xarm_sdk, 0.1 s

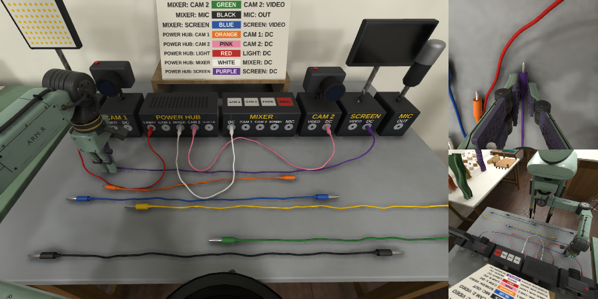R 644 328 839, 0 5 -100, 100 -5 0, 10. Base. Head 0 46. Camera 237 0 1321, 70 0 -72, 0 -100 0
arm.set_servo_cartesian([644.0, 327.6, 839.3, -180.0, -2.9, 87.4])
arm.set_gripper_position(73)
base.move(0.0, 0.0, 0.0)
head.move(-0.1, 45.9)

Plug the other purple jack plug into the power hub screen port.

arm.set_servo_cartesian([644.0, 327.6, 855.3, -180.0, -2.9, 84.9])
arm.set_gripper_position(0)
head.move(-0.1, 45.8)
